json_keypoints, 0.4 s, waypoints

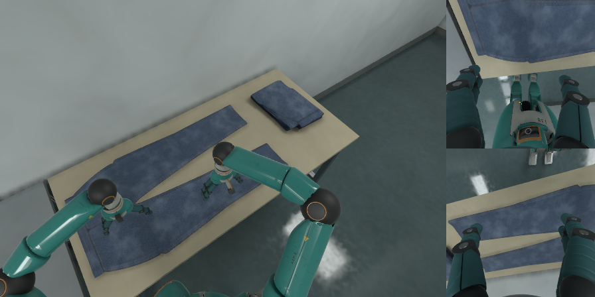R 415 -277 322, -1 0 -100, 0 100 0, 126, tips 0 -75 146, 12 74 147, -12 74 147. L 435 71 323, -1 0 -100, 0 -100 0, 126, tips 0 75 145, 12 -74 147, -12 -74 147. Base. Camera 54 -87 1195, 50 -25 -83, -42 -91 3
{"right": {"points": [415.8, -277.9, 442.3, 414.7, -350.5, 322.1, 414.8, -204.5, 322.5], "thumb": [0.0, -74.9, 145.6], "index": [11.5, 73.6, 146.7], "middle": [-11.5, 73.6, 146.7]}, "left": {"points": [436.2, 71.2, 443.1, 435.5, -1.8, 323.1, 435.2, 144.3, 323.1], "thumb": [0.0, 75.1, 145.4], "index": [11.5, -74.0, 146.6], "middle": [-11.5, -74.0, 146.6]}, "base": [0.0, 0.0, 0.000]}

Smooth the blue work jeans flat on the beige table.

{"right": {"points": [416.4, -278.5, 347.8, 414.6, -351.3, 227.6, 414.4, -205.2, 228.0]}, "left": {"points": [436.8, 71.7, 347.6, 435.1, -1.8, 227.9, 434.8, 144.3, 227.3]}, "base": [0.1, 0.0, 0.000]}
